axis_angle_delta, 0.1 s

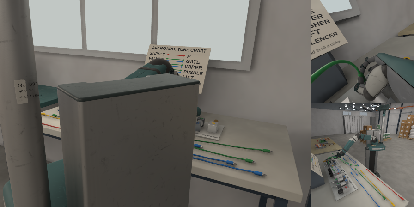R 436 -737 67, 81 -39 -44, -43 -90 1, 2, tips 19 35 106, 24 57 107, 6 45 63. Base. Camera -426 226 502, 74 -61 -29, -63 -78 4

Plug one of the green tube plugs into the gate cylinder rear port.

position: 0.0 -0.1 -0.5; rotation: -0.97 -0.12 0.21 0.3; gripper: 0.0; thumb: 0.0 1.5 -0.8; index: -0.2 -1.5 -1.1; middle: 0.0 -0.1 -0.1
base: 0.0 0.0 0.0
